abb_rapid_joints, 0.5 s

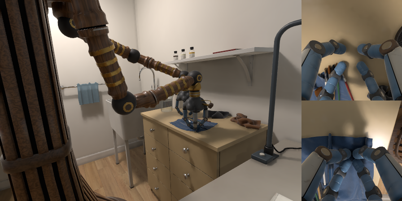R joints -46 18 49 95 -14 -106 -140, 628 -168 165, 0 0 -100, -71 71 0, 12, tips 0 -16 179, 16 0 178, 0 15 179, -15 0 179. L joints 17 71 -108 63 75 -65 -82, 781 75 168, 6 4 -100, 71 70 7, 42, tips 0 30 179, 30 0 179, 0 -31 180, -30 0 179. Torso joints 463. Base. Camera 0 -781 494, 48 86 -18, 86 -50 -7
T_ROB_R: MoveAbsJ [-46.1,18.2,48.6,94.8,-13.9,-106.4,-139.9], vmax, fine, tool0;
T_ROB_R: g_MoveTo 11.6;
T_ROB_R: Set_thumb [0.0,-15.8,178.5];
T_ROB_R: Set_index [16.0,0.3,178.5];
T_ROB_R: Set_middle [0.0,15.4,178.5];
T_ROB_R: Set_ring [-15.4,0.2,178.6];
T_ROB_L: MoveAbsJ [17.2,70.9,-108.1,62.9,75.1,-65.3,-82.4], vmax, fine, tool0;
T_ROB_L: g_MoveTo 41.6;
T_ROB_L: Set_thumb [0.0,29.9,178.8];
T_ROB_L: Set_index [29.8,0.0,178.8];
T_ROB_L: Set_middle [-0.2,-31.4,179.7];
T_ROB_L: Set_ring [-29.6,-0.4,178.6];
Set_torso [462.7];
Set_base [0.0,0.0,0.0];

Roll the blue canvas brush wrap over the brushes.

T_ROB_R: MoveAbsJ [-46.1,18.2,48.6,94.6,-13.9,-106.3,-139.9], vmax, fine, tool0;
T_ROB_R: g_MoveTo 13.5;
T_ROB_R: Set_thumb [0.0,-17.8,180.5];
T_ROB_R: Set_index [16.1,0.6,178.9];
T_ROB_R: Set_middle [0.1,15.7,179.3];
T_ROB_R: Set_ring [-16.5,-0.8,179.6];
T_ROB_L: MoveAbsJ [17.1,70.9,-108.2,62.8,75.0,-65.3,-82.2], vmax, fine, tool0;
T_ROB_L: g_MoveTo 39.9;
T_ROB_L: Set_thumb [0.0,29.4,178.5];
T_ROB_L: Set_index [30.2,0.0,178.9];
T_ROB_L: Set_middle [-0.3,-29.9,178.8];
T_ROB_L: Set_ring [-30.0,-0.4,178.8];
Set_base [0.2,-0.1,0.0];
